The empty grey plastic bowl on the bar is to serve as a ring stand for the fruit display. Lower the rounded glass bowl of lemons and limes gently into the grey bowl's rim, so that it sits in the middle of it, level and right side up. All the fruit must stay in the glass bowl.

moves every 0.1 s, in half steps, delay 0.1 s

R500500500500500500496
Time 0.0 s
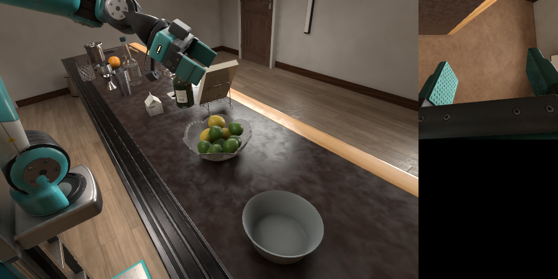C535 R491540377580558481524500597094e395484349

R497516517506506501500
R489540542514514500494
R485556564520520499500
R482558572522524498496
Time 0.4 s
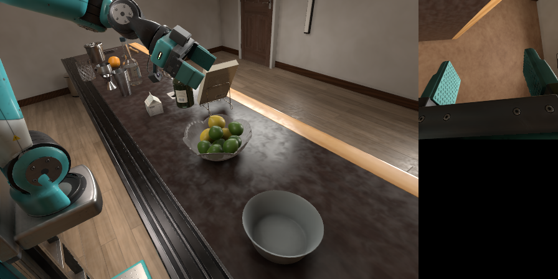C535 R489547385578559479532491594087e400484355

R482556574524526496500
R482550572523526494496
R482546570525528492500
R481544568525526492497
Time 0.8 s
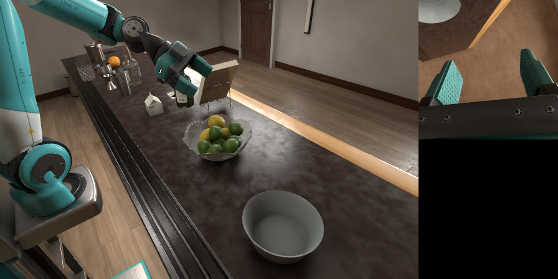C535 R486558400576559474549473583079e407487371

R481542564525526492500
R481540564523526490496
R478542563523526490500
R478542561524524488496
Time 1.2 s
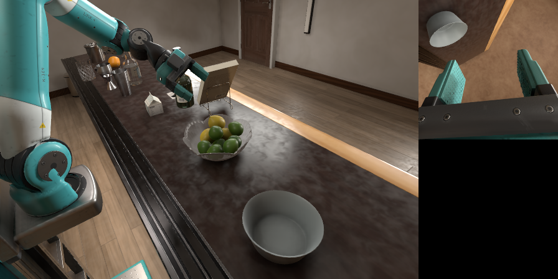C535 R481567414575559470561456566072e410494387

R477540557524524488500
R478542559523526490496
R477544557523526490500
R475544553524524488496
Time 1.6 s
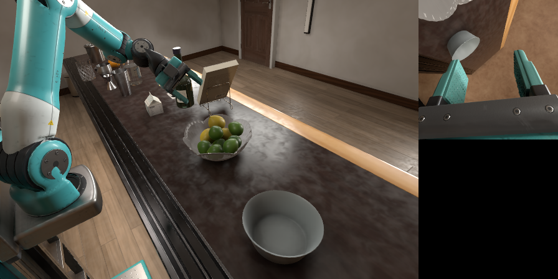C535 R477576427574557465567441545064e410502401

R474544551524524488500
R474546549524526488497
R476550547524524488500
R473550543524524488496
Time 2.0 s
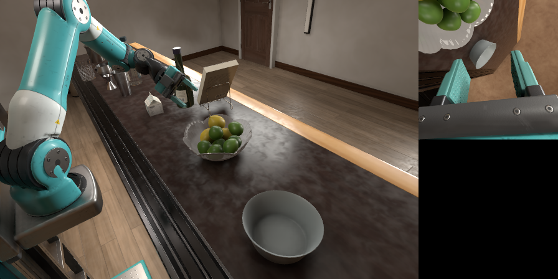C535 R471586437573557462566428521057e408512413

R473552543523524490500
R475552541523524490500
R474556537523524490500
R474560535525526490500
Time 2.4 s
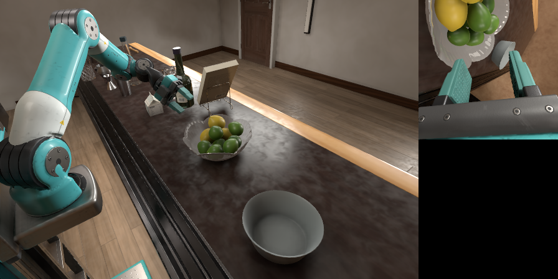C535 R466598446571557458562421496053e406525422

R475560531525526490500
R477564530523524490500
R482564523519522493500
R490560514515518495500
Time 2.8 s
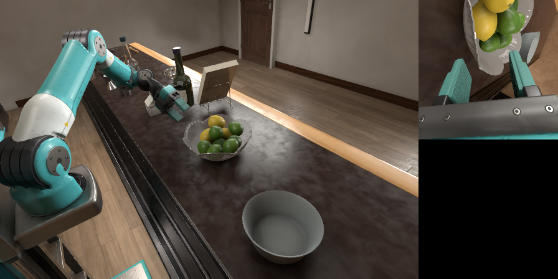C535 R461611453567559455552420472053e404538430

R497542505510510496500
R498518502
hold
hold
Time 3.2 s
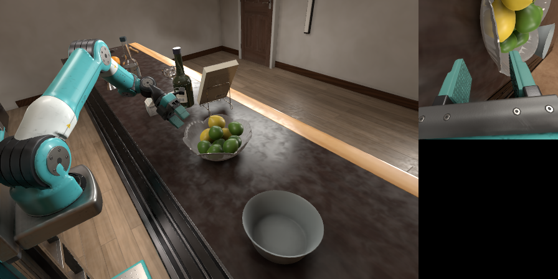C535 R460617453566560455549420466053e404542431

R504502497500500500500
R519516491497502496500
R535530480495502493500
R542536474494500491500
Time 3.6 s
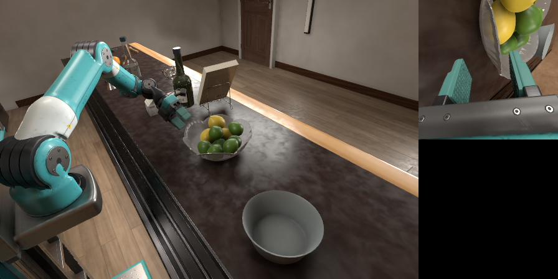C535 R464620451567557453547418467053e407545432

R542532472494500491500
R538528475495500493500
R531520480495500493500
R524514484
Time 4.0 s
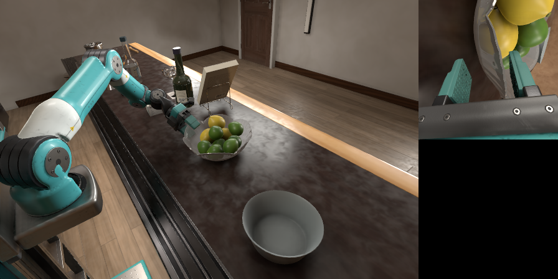C535 R472626446570551451542414471053e411551433

R520512486499500496493
R514510489500500498500
R513510492
hold
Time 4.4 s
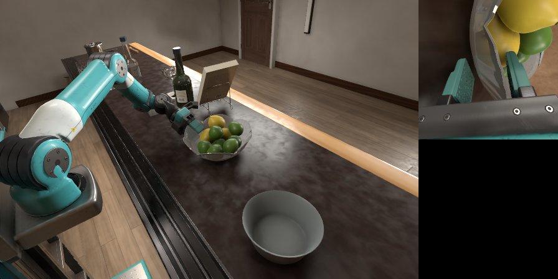C535 R476628443571550450541413471046e414552433

hold
R500500500500500500460
R500500500500500500460
R500500500500500500490
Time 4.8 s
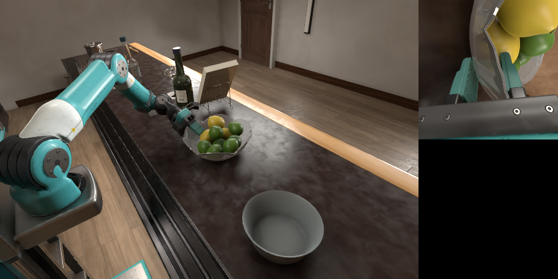C535 R476629444570551451543414471029e414552433

R504492497499500496490
R502492498497500494490
R502488498495500493490
R502482498
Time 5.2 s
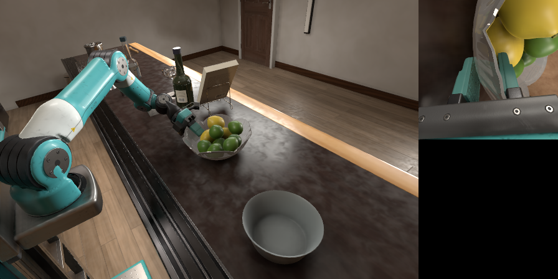C535 R476629443569554452545416470027e415550432

R502472498
R500466498
R500466498
R496462501
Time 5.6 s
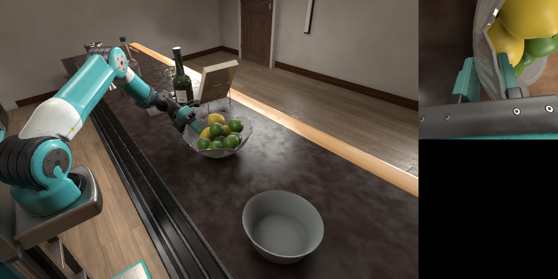C535 R476625443568555452545416470027e415546431

R496470501493500485500
R498482500491500483500
hold
hold
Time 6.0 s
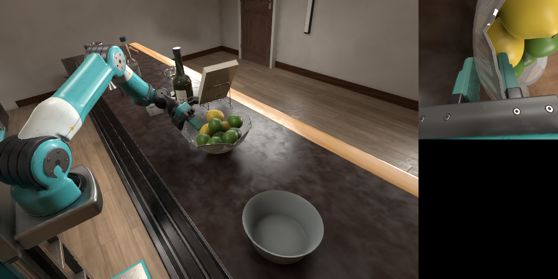C535 R476623444570552451544415471027e414546431

R499490496494500487500
R500490498493500485500
R501484492
R505470483494502489500
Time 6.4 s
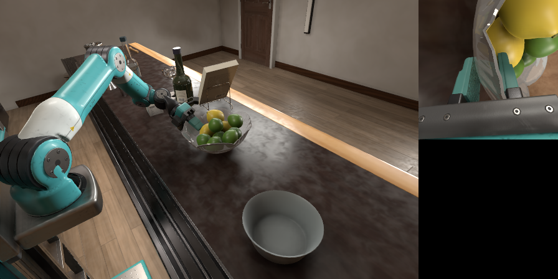C535 R476622443570551451542414471027e414546431

R511454468494504489500
R517442458496504490500
R524436441496506490500
R530432426496508490500
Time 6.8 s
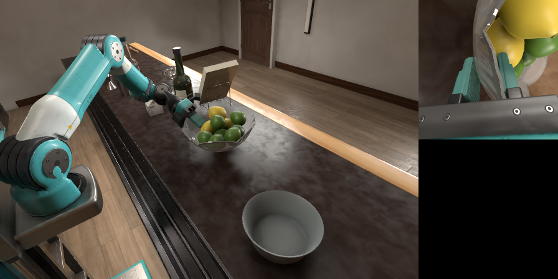C535 R480613435568553450543415468027e417534425

R534442415494508491500
R537454410495508493500
R540468404494510491500
R540480402494510489500
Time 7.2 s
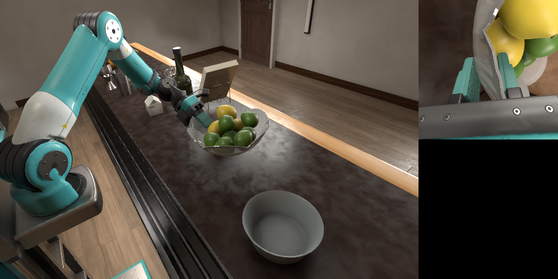C535 R488605415565555447542417464027e424521414

R538486404492510489500
R542488401492510491500
R542490401492510491500
R542492399492510489500
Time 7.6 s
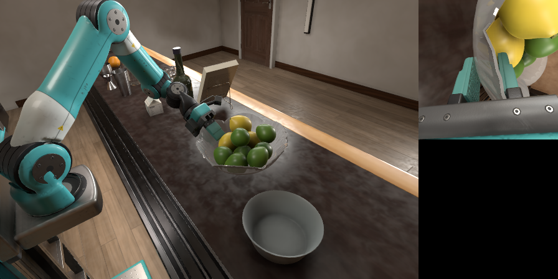C535 R496605395561557444541418461027e434516405

R540490402492510489500
R540490404492510489500
R540490404490510492500
R539490406490510492500
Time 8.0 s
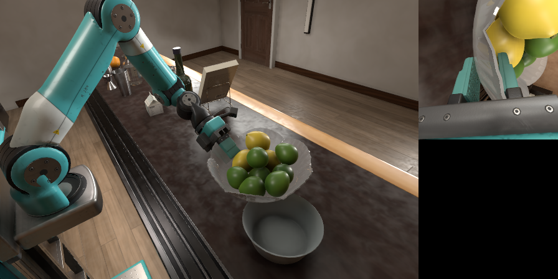C535 R505605373557557441539418458027e443513394

R536492413492510489500
R532494426492508489500
R523502445490506492500
R518512460490504492500
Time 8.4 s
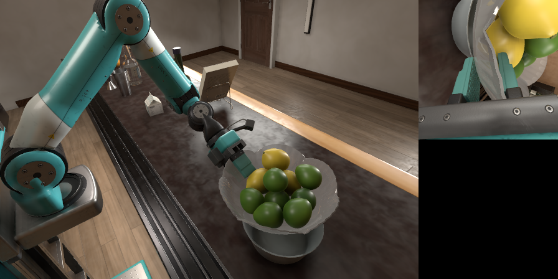C535 R511606357554558439537418456027e451514385

R510518476
R506518489490502490500
R501516496
R500510500
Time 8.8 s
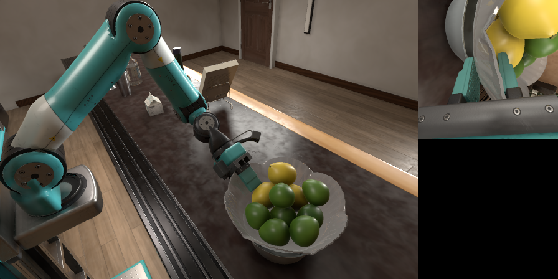C535 R513612353553557437536418455027e455518385

R500506500
R500502500
R500498500
hold
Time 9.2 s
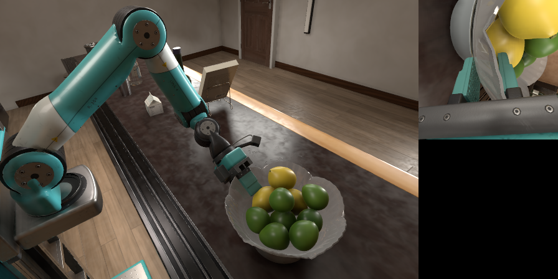C535 R513615353553556437535417456027e457521386

R498494500
R498494498493500493500
hold
R502500498499500504521
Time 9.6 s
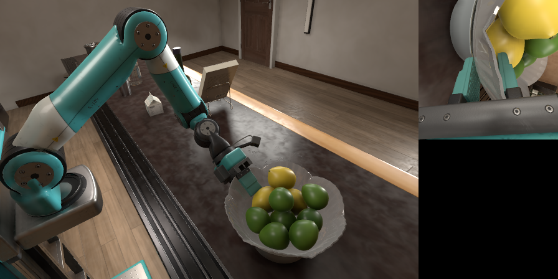C535 R513615353554556437535417456027e457521386

hold
hold
hold
R493496505498500498509
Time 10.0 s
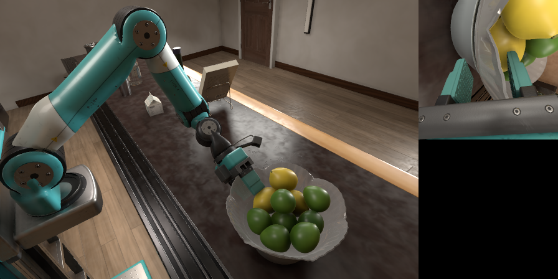C535 R513615353552557437537418456048e457521385

R485486517
R475476529500500500508
R466470538502500502500
R461464545505500503508
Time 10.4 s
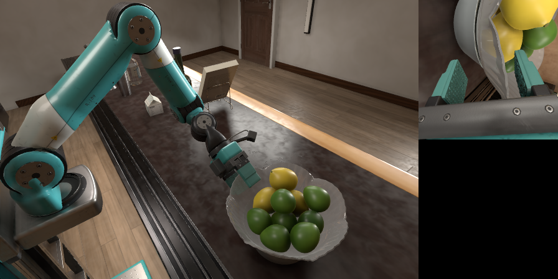C535 R508611359552557437537418456065e452517388

R459458546505500503500
R461454545505500503508
R461450545503500504500
R466452538500500502508
